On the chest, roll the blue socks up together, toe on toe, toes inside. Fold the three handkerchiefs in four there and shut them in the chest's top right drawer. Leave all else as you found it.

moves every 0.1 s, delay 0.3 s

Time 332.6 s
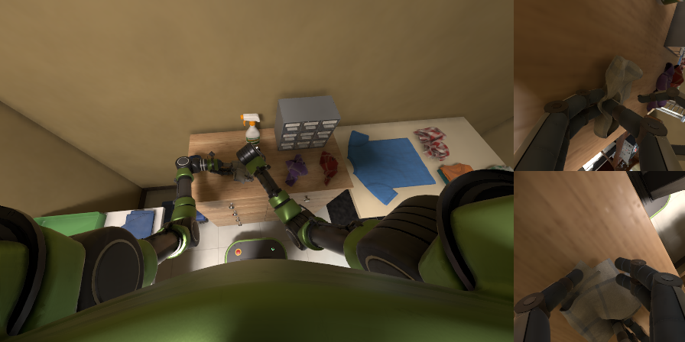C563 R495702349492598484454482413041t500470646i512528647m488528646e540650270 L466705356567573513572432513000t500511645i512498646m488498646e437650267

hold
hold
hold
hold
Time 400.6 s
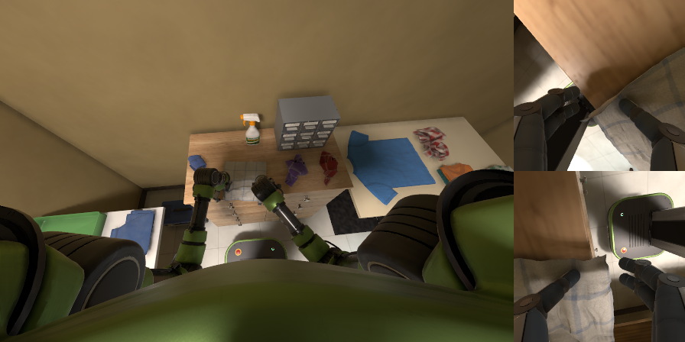C563 R506707321500600492503492400050t500466646i512533646m488533646e561653241 L455706323487598484562521576050t500534646i512467647m488467647e443654234

L491500487
L491500489
L490500490
L490499492
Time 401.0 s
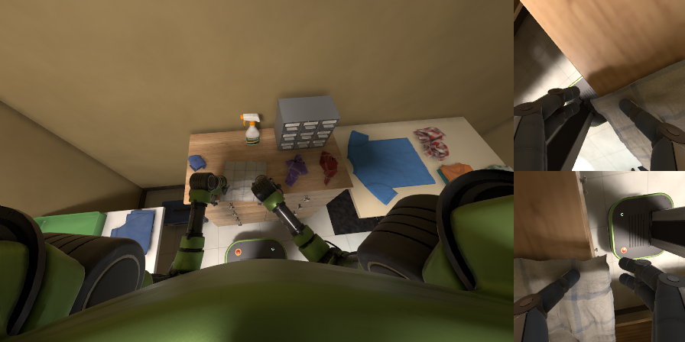C563 R506707321500600492503492400050t500466646i512533646m488533646e561653241 L452706318487598484562521576050t500534646i512467647m488467647e442653229

L489498493
L489497494
hold
hold
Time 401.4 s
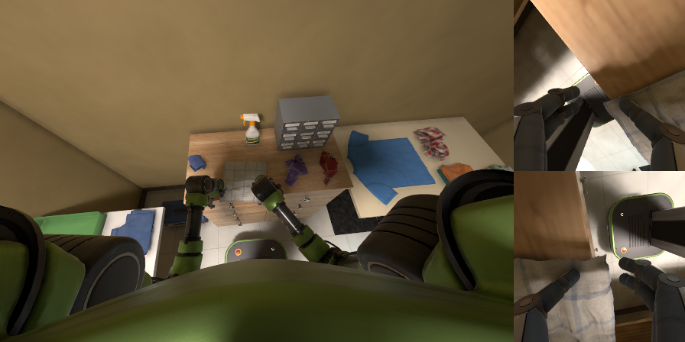C563 R506707321500600492503492400050t500466646i512533646m488533646e561653241 L450706315487598484562521576050t500534646i512467647m488467647e443652225

Rt500496500
L500500499
hold
hold
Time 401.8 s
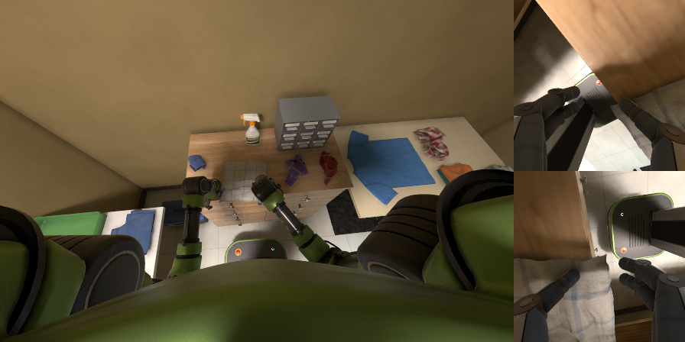C563 R506707321500600492503492400050t500466645i512533646m488533646e561653241 L447705314487598484562521576050t500534646i512467647m488467647e444652224

L503499501
L506498503500499500500
L508498504500498500500
L509500504
L508504502500497500500
L506506501500496500500
L504506500
